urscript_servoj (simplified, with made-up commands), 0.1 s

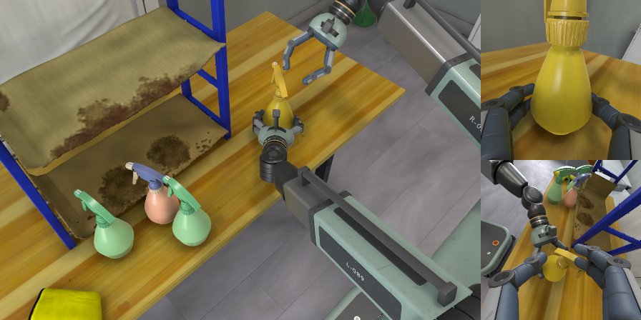R joints 15 100 163 48 -103 -28, 627 -138 216, 9 73 -68, 90 23 37, 41, tips 0 -30 146, 12 28 147, -12 28 147. L joints -14 72 81 82 -34 -4, 661 -118 43, 61 -72 -34, -76 -65 0, 74, tips 0 48 145, 12 -44 146, -12 -43 146. Torso joints 522. Camera 140 487 874, 46 -41 -79, -68 -73 -2
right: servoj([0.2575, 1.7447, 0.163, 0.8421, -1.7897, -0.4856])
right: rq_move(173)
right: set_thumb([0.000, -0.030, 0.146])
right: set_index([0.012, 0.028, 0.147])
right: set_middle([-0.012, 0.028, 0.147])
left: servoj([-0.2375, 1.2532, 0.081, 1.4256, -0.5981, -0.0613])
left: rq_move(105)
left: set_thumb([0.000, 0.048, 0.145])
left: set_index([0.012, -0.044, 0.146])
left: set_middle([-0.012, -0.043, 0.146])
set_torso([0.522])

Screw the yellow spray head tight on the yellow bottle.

right: servoj([0.1991, 1.7890, 0.175, 0.7038, -1.8241, -0.5658])
left: servoj([-0.2373, 1.2537, 0.081, 1.4249, -0.5985, -0.0601])
left: rq_move(135)
left: set_thumb([0.000, 0.035, 0.145])
left: set_index([0.012, -0.034, 0.146])
left: set_middle([-0.012, -0.034, 0.146])
